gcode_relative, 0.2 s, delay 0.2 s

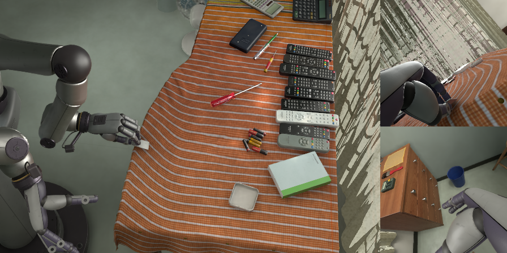R 525 -202 269, 81 19 -56, -15 -85 -50, 106, tips 16 -12 136, 28 115 137, 6 116 138, -18 116 134. L 501 181 24, 66 13 -74, -72 -14 -68, 1, tips 17 -43 135, 23 -61 137, 6 -60 137, -12 -57 134. Camera 863 -549 1307, -14 54 -83, 97 25 1

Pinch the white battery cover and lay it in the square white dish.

T2 G91 G1 X5.1 Y0.4 Z10.1 A0.0 B0.0 C0.0 S0.0
T2 M100 (index) -0.2 1.3 -0.1
T2 M100 (ring) -0.4 1.0 0.0
